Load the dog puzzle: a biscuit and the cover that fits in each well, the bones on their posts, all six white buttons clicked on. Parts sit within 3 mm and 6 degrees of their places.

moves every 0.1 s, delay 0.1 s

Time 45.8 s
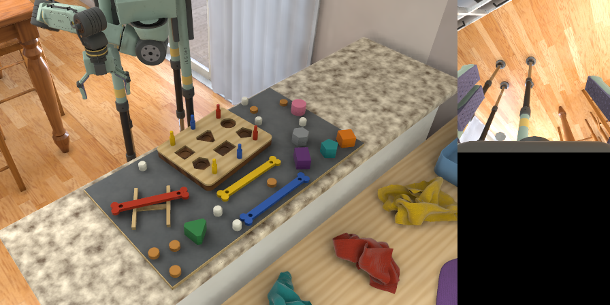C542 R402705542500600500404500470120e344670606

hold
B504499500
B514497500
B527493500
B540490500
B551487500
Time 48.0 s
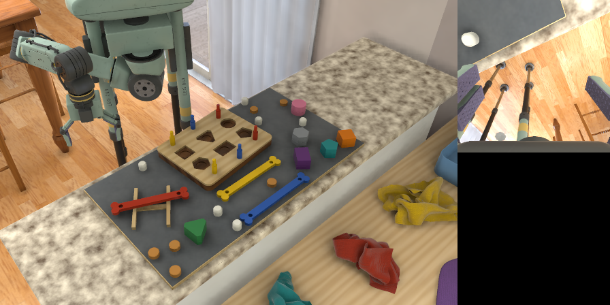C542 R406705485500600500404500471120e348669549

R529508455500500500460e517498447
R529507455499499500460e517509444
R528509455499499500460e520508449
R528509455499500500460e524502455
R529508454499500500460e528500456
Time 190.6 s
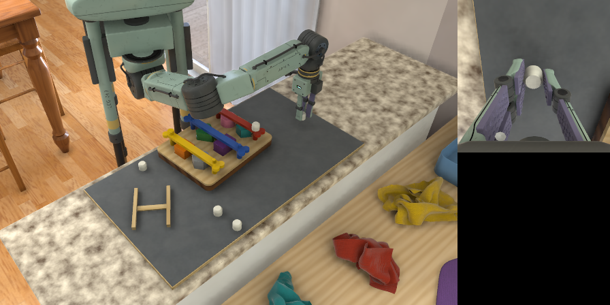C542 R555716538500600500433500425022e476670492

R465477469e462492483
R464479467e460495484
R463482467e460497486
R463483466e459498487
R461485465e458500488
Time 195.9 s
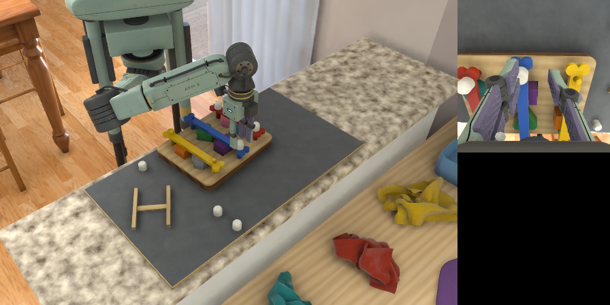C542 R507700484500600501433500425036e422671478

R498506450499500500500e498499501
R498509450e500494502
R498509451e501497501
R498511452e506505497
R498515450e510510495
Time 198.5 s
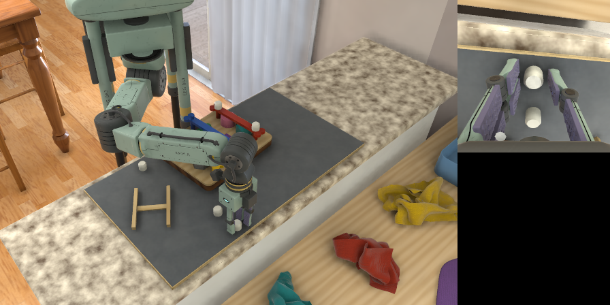C542 R505727434500600500433500425033e426684474

hold
hold
hold
hold
hold
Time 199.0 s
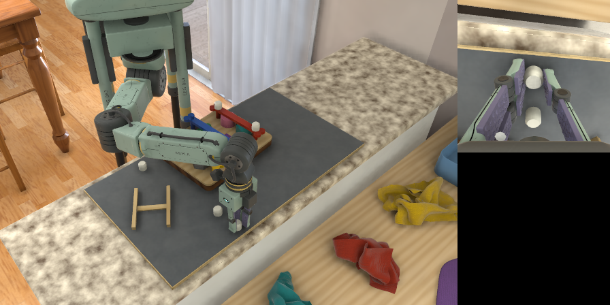C542 R505727434500600500433500425022e426684474

R500498500
R500490500
R499481502
R495473514
R490469527e484482506
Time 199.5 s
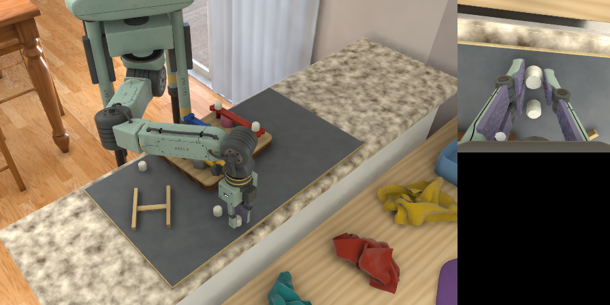C542 R505722435500600500433500425022e427683474

R487470536e478481508
R486472539e478484508
R485476541e478487508
R485478542e479488508
R484479543e479489509
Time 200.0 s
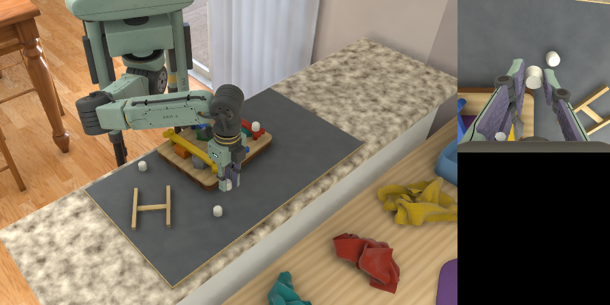C542 R498707455500600499433499425022e416674478

R484482544e480490509
R484487544e480492509
R485494541e482495508
R491504526e488501504
R497510510e494505500
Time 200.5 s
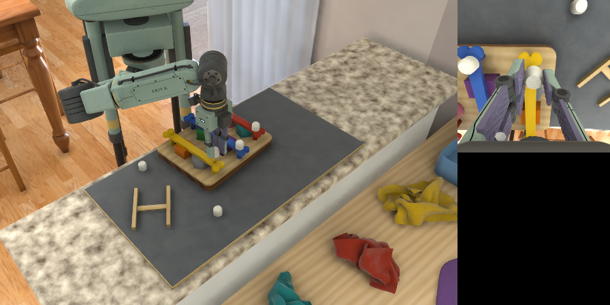C542 R489701477500600499433499425022e405669482

R500509501
hold
hold
hold
R499504500
R499508501
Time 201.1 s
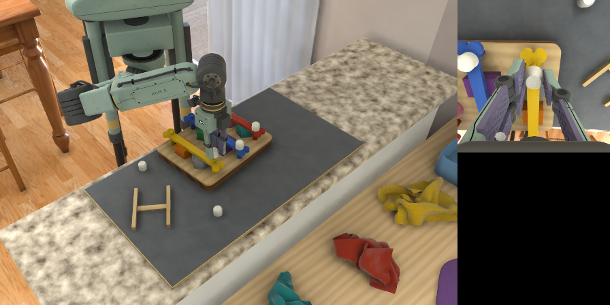C542 R489703478500600500433500426022e404670482

R499509501
R500507500
R500506500
R500506500
hold
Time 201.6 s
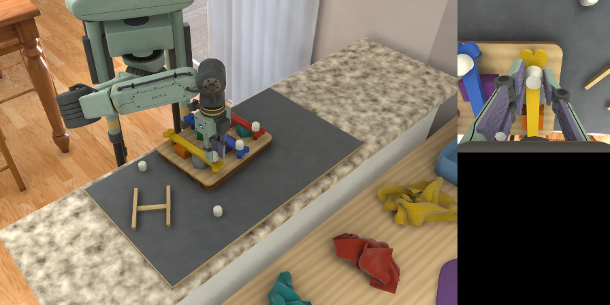C542 R489707478500600500433500425022e403673482

hold
R501501500
R501500500
R500501500
R500502500
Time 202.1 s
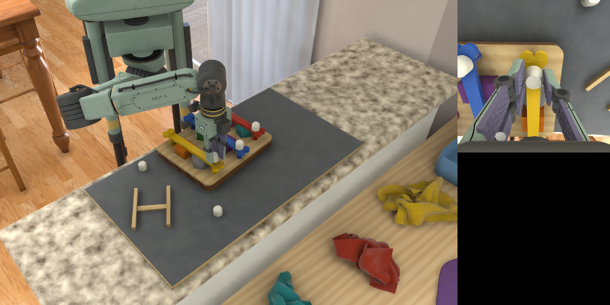C542 R489708478500600500433500425022e403673482

hold
R500501500
hold
hold
R500506500
R500511500
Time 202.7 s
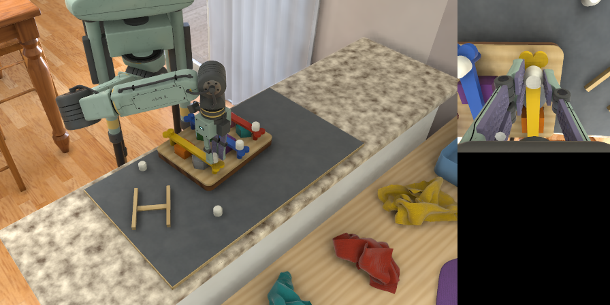C542 R489709478500600500433500425022e403673481

R500512500
R500513500
hold
R500514500
hold
hold
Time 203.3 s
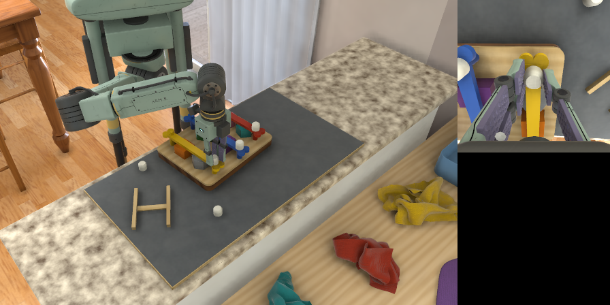C542 R489710478500600499433500426022e403675481

R500508500e498500501
R500503500
R500500500
R500498500
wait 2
R500498500500500500514
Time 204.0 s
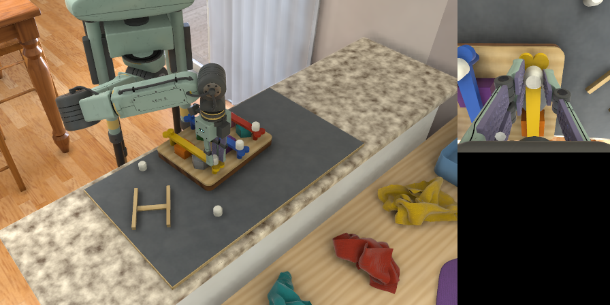C542 R489710478500600500433500426022e402674481

hold
hold
hold
hold
hold
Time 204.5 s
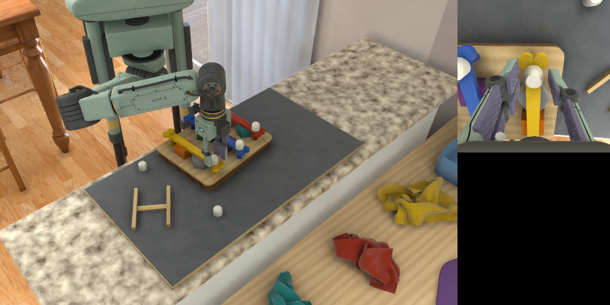C542 R489710478500600500433500426036e402674481

R500491500
R500476500
R501474489
R503486468e510495498
R504502452e511503495
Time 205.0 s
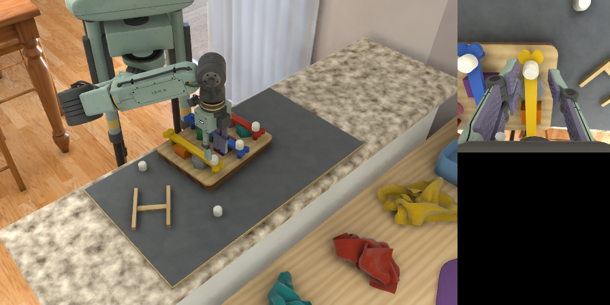C542 R489701474500600500433500425036e404671482

R504514446e513510492
R504525449e512515491
R504533453e510518491
R503533466e505518493
R502528483e501515495
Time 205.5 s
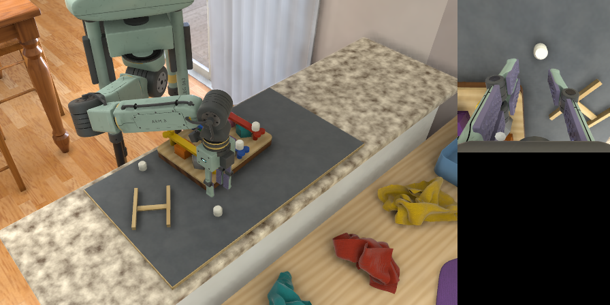C542 R492713447500600501433501426036e411678477

R500519496e497509498
R500509500
hold
hold
R500514500
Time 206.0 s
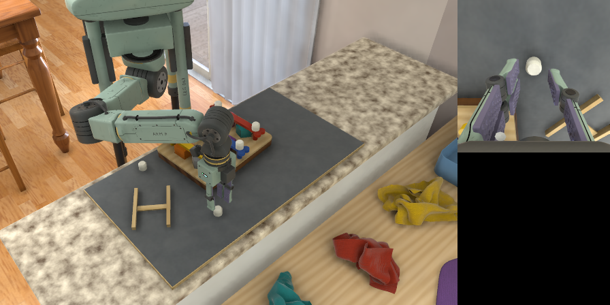C542 R493718446500600500433500426036e411680477

R499526500
R500525500
R500514500
hold
R500501500
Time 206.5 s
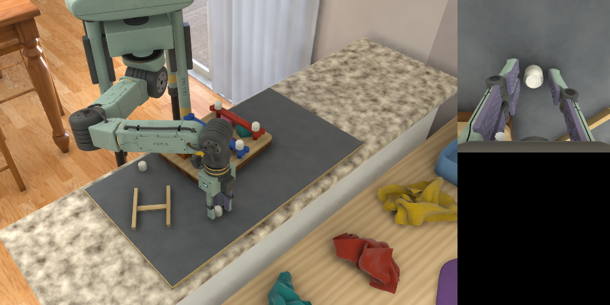C542 R492727446500600500433500425036e409685476

hold
hold
R500500500500500500464
hold
hold
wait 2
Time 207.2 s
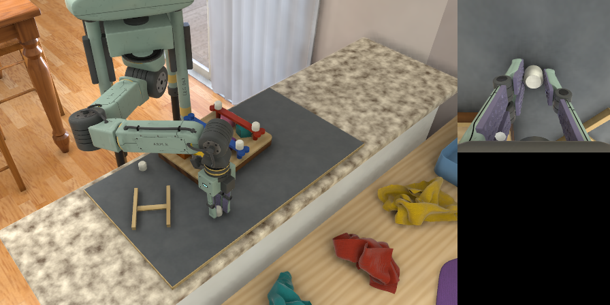C542 R492727446500600500433500426023e409685476

hold
hold
hold
R500495500
R500485500
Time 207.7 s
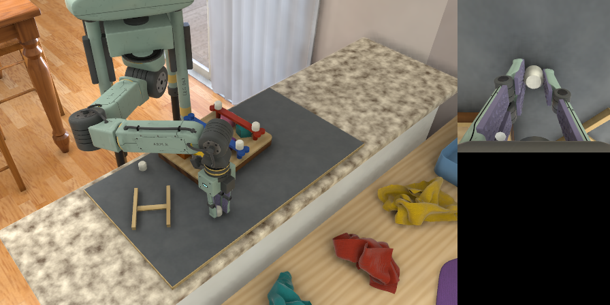C542 R492727446500600500433500426022e409685476

R497474506e498482505
R491464516e491466512
R484463527e482466516
R479468535e475476517
R477476540e472486516
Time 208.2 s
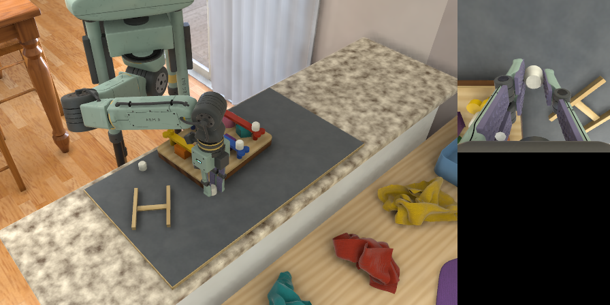C542 R486710457500600499433499425022e402672482

R476481542e472490516
R475484544e472492517
R474486544e472494518
R474487545e472495519
R474489545e473497519
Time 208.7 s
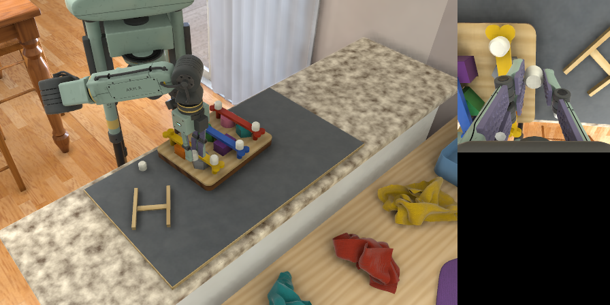C542 R474702477500600499433499425022e390668489

R474491546e474499519
R474493546e474500520
R474497545e474502520
R474503544e475506519
R480508535e480507515
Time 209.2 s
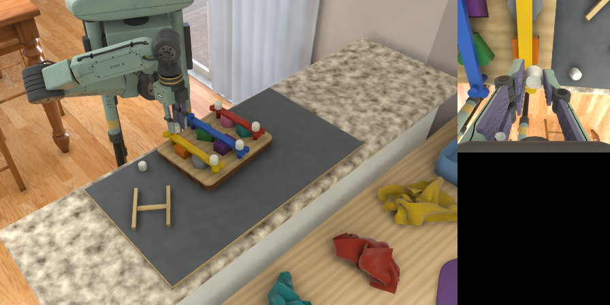C542 R460699501500600499433499425022e376667500

R491512517
R498511504
hold
R500501500
hold
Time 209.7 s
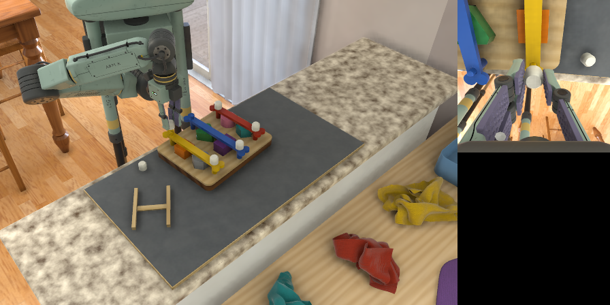C542 R456703507500600500433500426022e370670503

hold
R500506500
R500511500
R500510500
R500507500
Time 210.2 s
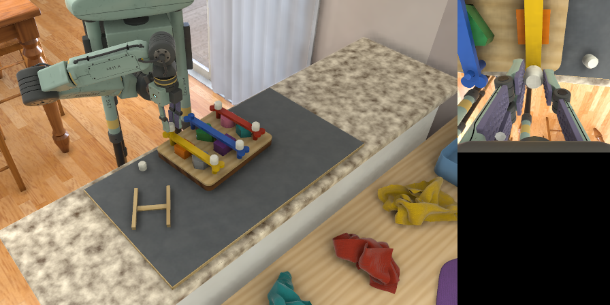C542 R456707508500600500433500426022e370672503

R500505500
R500505500
R500504500
hold
hold
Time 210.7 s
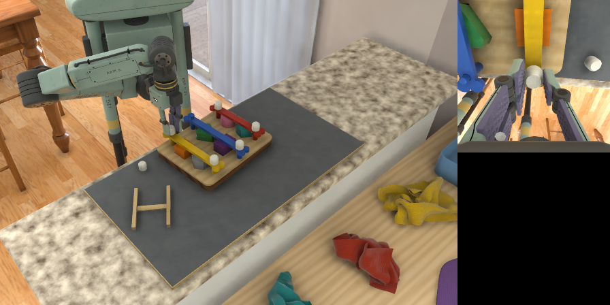C542 R456709508500600500433500426022e369673503

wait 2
R500505500
R500510500
R500512500
R500513500
R500514500
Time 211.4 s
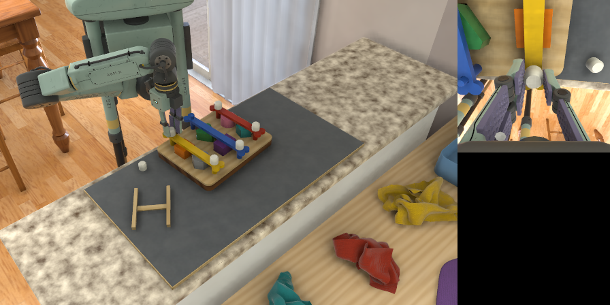C542 R456710508500600500433500426022e369674502

hold
hold
R499508500
R499503500
R500501500
R500499500
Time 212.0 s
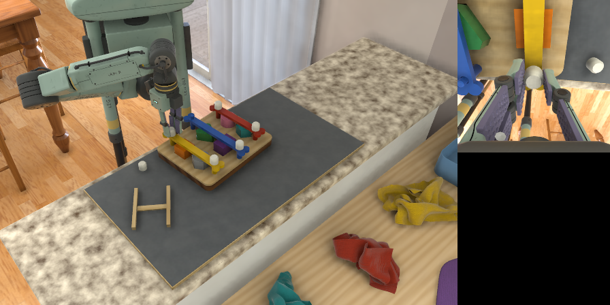C542 R456710507500600500433500426022e369674502

hold
hold
R500499500500500500514
hold
hold
hold
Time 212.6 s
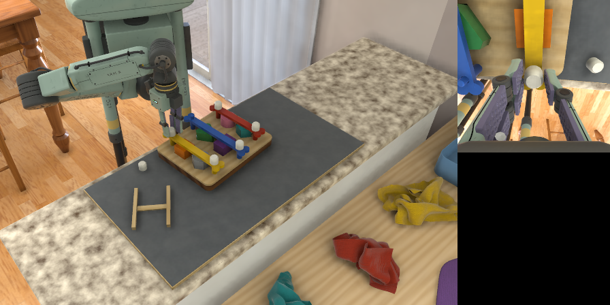C542 R456710507500600500433500426029e369674502

hold
hold
R499494500
R499484500e501491504
R493478494
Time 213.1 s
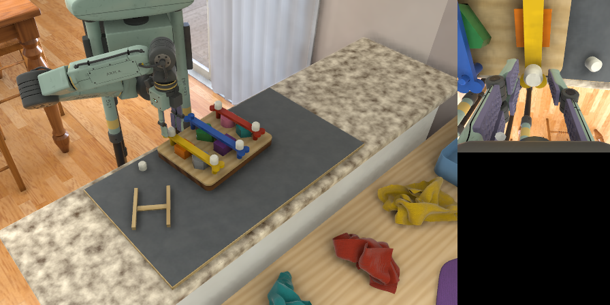C542 R456708507500600500433500426036e369674502

R480480482e487497517
R469492473e476502528
R463508468e472501537
R465523469e474500539
R468532472e478510529
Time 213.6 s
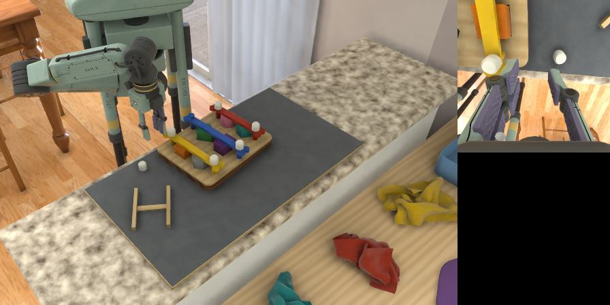C542 R441706494500600501433501426036e358672517

R476533480e485519515
R489529490e491518505
R498520497e496510501
hold
hold
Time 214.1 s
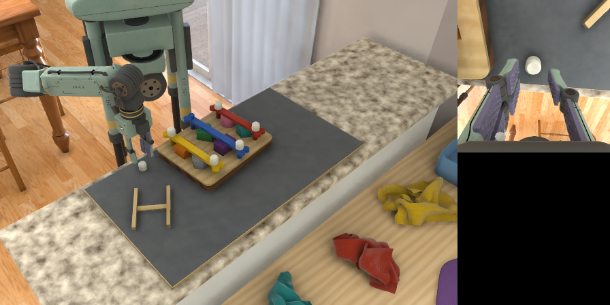C542 R435718488500600500433500425036e354679521

hold
hold
R500515501
R500527501
R500524501
R500513501
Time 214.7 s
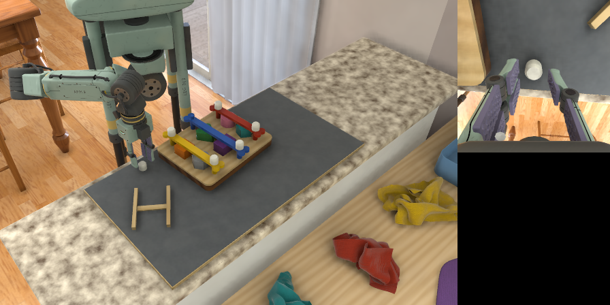C542 R435724489500600500433500426036e353682521

hold
hold
hold
R500500500500500500464
hold
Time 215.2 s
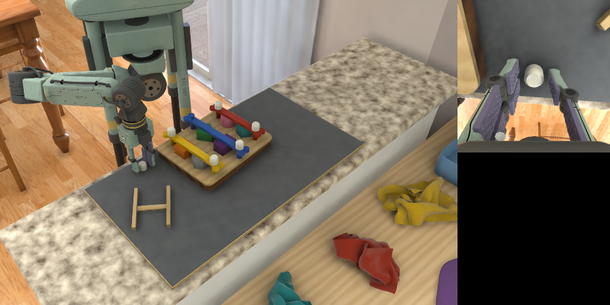C542 R435727489500600500433500426036e352684521

hold
hold
hold
hold
hold
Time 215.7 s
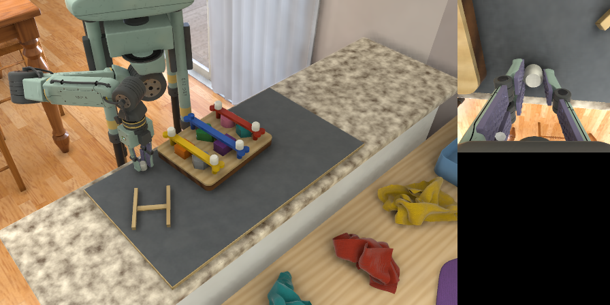C542 R435727489500600500433500426023e352684521

hold
R500488500
R500466499e504481502
R506452505e508471501
R515453517e512468498
